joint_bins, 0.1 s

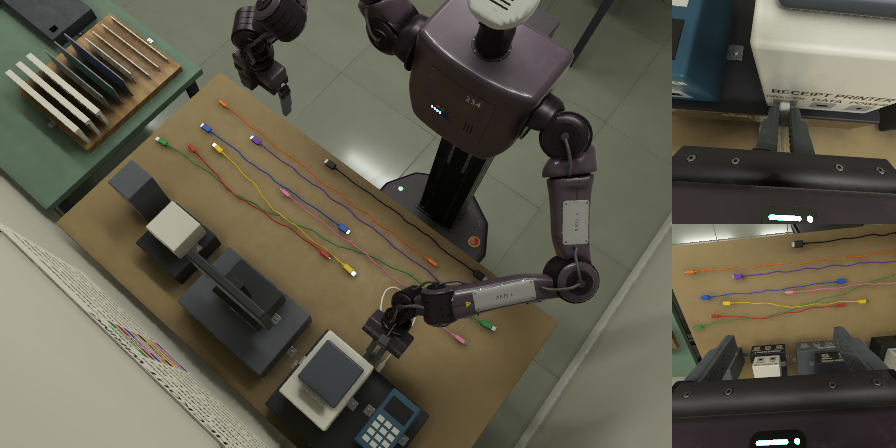R joints 3 143 15 113 -77 54 125, 381 -343 464, 0 0 -100, 0 100 0, 110. L joints 52 42 -67 90 -43 -47 -76, 638 179 121, 63 1 -77, 0 -100 -1, 11. Torso joints 844. Base. Camera 807 233 1475, -27 -24 -93, -64 77 -1

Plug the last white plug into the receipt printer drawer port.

128 128 128 128 128 128 128 255 128 128 128 128 127 128 128 53 128 128 128 128
